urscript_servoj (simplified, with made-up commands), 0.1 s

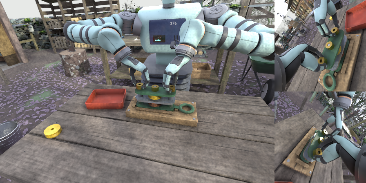R joints 83 58 -67 109 115 -63 0, 467 -62 124, 0 -1 -100, 15 99 -1, 20, tips 13 24 104, 18 57 105, 3 57 104. L joints 70 49 -52 123 82 -98 83, 466 58 123, -1 0 -100, -87 49 1, 21, tips 13 -23 104, 18 -57 105, 4 -58 106. Torso joints 211. Base. Camera 932 80 377, -82 -27 -50, -28 96 -7
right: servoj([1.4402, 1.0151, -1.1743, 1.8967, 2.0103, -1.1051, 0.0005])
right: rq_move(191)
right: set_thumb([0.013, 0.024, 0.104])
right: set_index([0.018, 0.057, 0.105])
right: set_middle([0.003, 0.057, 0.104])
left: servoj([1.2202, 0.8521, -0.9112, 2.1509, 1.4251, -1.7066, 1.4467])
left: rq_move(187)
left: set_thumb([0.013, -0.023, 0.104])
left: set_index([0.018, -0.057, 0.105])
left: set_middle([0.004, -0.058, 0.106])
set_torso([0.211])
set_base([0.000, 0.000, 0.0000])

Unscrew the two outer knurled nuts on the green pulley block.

right: servoj([1.4312, 0.8980, -1.1175, 1.6836, 2.3839, -1.4107, -0.5089])
right: rq_move(238)
right: set_thumb([0.015, 0.044, 0.096])
right: set_index([0.017, 0.041, 0.100])
right: set_middle([0.004, 0.050, 0.102])
left: servoj([1.3753, 0.7886, -1.0789, 2.1501, 1.5049, -2.0575, 2.1725])
left: rq_move(236)
left: set_thumb([0.014, -0.033, 0.102])
left: set_index([0.017, -0.050, 0.103])
left: set_middle([0.004, -0.055, 0.105])
set_base([0.000, 0.000, 0.0003])
